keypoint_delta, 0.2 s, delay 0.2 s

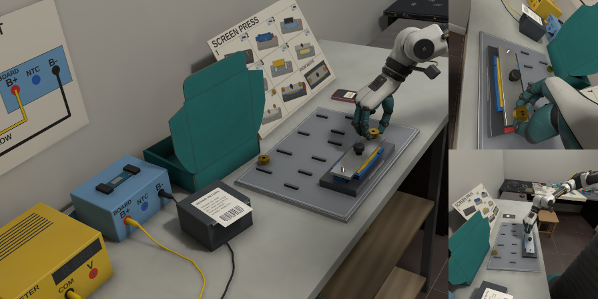R 283 700 1137, 0 100 0, -95 0 -32, 21, tips 15 31 124, 24 67 125, 6 66 125, -10 41 58, -21 41 52. Base. Camera 771, -6 53 85, 99 12 0

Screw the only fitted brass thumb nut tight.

R500499499487501484513500517t502511496i499493498m500493498r499501499l500501499 B500500500
